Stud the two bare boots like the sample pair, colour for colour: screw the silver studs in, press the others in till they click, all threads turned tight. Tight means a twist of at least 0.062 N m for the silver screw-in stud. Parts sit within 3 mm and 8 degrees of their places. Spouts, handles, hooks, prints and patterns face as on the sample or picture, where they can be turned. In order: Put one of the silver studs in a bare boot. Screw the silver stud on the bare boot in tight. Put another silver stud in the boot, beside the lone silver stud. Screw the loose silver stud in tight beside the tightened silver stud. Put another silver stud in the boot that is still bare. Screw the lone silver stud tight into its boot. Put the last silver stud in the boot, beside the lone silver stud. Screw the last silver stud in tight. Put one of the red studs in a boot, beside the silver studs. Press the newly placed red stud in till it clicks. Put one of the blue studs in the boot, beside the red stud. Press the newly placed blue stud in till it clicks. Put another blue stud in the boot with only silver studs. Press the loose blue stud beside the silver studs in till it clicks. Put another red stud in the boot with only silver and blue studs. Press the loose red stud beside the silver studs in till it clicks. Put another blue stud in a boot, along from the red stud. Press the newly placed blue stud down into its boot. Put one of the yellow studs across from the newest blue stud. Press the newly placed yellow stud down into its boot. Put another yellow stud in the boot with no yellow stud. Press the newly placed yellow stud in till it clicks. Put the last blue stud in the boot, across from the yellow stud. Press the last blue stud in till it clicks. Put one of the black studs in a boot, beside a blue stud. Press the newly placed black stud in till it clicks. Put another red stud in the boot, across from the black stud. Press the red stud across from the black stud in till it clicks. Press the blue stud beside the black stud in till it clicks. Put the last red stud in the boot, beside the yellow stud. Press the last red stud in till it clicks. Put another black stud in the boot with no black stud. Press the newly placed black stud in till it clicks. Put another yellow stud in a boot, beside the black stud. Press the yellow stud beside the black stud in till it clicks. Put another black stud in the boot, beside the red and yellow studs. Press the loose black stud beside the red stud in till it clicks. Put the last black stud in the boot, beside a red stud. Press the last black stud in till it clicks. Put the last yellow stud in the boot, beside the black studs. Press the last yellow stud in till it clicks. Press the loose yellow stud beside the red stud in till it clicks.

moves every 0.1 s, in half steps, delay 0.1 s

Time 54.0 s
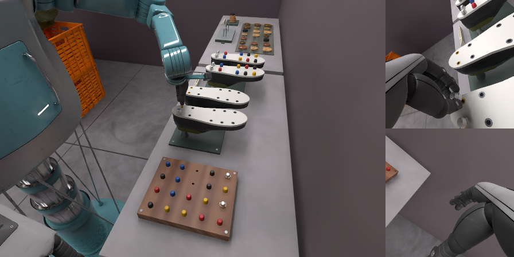C543 R451587273500600500594500466096t515488623i521606624m504606625e379579244 L488614407500600500513500401009t515466624i524440625m506443625e464548444

L500516500
L500510500
L500506500
L500504500
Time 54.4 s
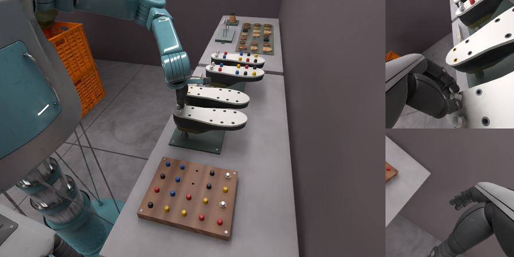C543 R451587273500600500594500466096t515488623i521606624m504606625e379579244 L488616407500600500513500401009t515466624i524440625m506443625e464549443

hold
hold
L502500501500536500500t502483494i498509496m500507497
L502500501500572500500t502482494i498510497
L502500501498598499500
